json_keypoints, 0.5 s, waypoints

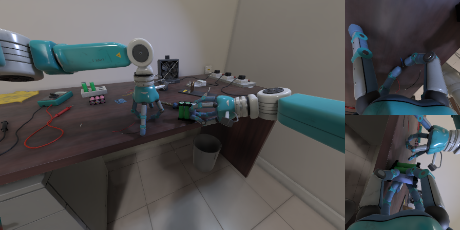R 507 171 797, -13 94 -31, 68 31 66, 24, tips 0 -18 123, 19 0 123, 0 19 123, -19 0 123. L 424 314 765, -1 1 -100, 53 -85 -1, 14, tips 0 15 110, 91 0 113, 0 -12 110, -93 0 111. Camera 155 47 991, 74 45 -49, 52 -86 0
{"right": {"points": [522.3, 57.6, 834.3, 491.8, 163.7, 782.4, 521.4, 177.4, 811.4], "thumb": [0.0, -17.9, 123.2], "index": [18.7, 0.0, 123.0], "middle": [0.0, 19.2, 123.1], "ring": [-19.4, 0.0, 123.0]}, "left": {"points": [425.3, 312.3, 885.1, 433.4, 299.2, 764.9, 415.6, 327.9, 765.3], "thumb": [0.0, 15.0, 110.1], "index": [91.1, 0.0, 112.9], "middle": [0.0, -12.2, 109.6], "ring": [-93.3, 0.0, 111.2]}}

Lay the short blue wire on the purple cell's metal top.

{"right": {"points": [522.3, 57.4, 834.3, 496.6, 165.8, 787.4, 516.5, 175.0, 806.8], "thumb": [0.0, -12.7, 121.2], "index": [12.9, 0.0, 120.8], "middle": [0.0, 11.3, 120.2], "ring": [-12.2, 0.0, 120.1]}, "left": {"points": [424.8, 312.3, 877.9, 433.9, 297.3, 757.7, 414.4, 329.0, 758.1], "thumb": [0.0, 15.2, 111.5], "index": [95.2, 0.0, 109.1], "middle": [0.0, -15.2, 110.6], "ring": [-96.3, 0.0, 108.1]}}
